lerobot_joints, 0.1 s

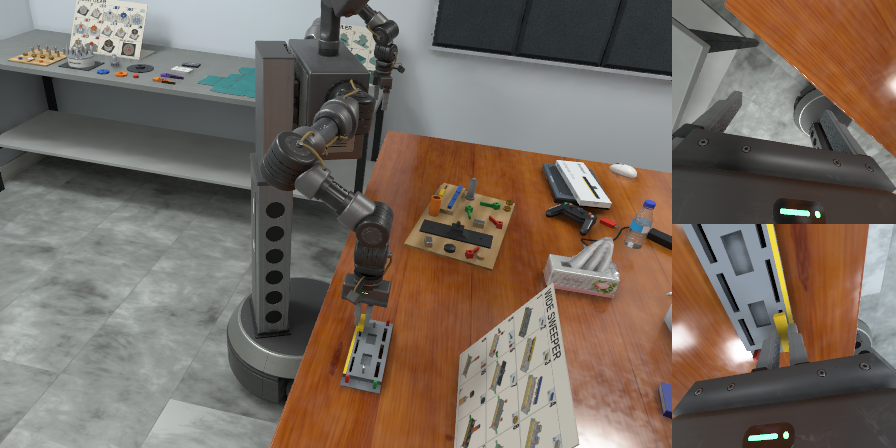R joints 85 132 -114 109 -63 -6 1, 18 -660 47, 0 0 -100, -90 44 0, 13. L joints -33 127 9 120 -50 13 139, 401 477 192, 0 0 -100, 0 -100 0, 110. Torso joints 700. Base. Camera -354 -1650 975, 23 82 -53, 97 -23 7
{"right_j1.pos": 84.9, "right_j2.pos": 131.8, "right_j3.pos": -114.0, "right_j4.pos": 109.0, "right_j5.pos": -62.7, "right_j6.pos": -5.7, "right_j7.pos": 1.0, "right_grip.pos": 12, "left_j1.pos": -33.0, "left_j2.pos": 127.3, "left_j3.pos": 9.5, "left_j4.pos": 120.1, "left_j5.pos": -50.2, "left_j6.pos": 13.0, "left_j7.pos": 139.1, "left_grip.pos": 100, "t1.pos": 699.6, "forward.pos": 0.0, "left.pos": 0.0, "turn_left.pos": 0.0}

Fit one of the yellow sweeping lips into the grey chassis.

{"right_j1.pos": 85.7, "right_j2.pos": 131.5, "right_j3.pos": -115.6, "right_j4.pos": 108.4, "right_j5.pos": -61.8, "right_j6.pos": -6.2, "right_j7.pos": 0.6, "right_grip.pos": 0, "left_j1.pos": -32.9, "left_j2.pos": 127.3, "left_j3.pos": 9.5, "left_j4.pos": 120.1, "left_j5.pos": -50.2, "left_j6.pos": 13.0, "left_j7.pos": 139.1, "left_grip.pos": 100, "t1.pos": 699.6, "forward.pos": 0.0, "left.pos": 0.0, "turn_left.pos": 0.0}
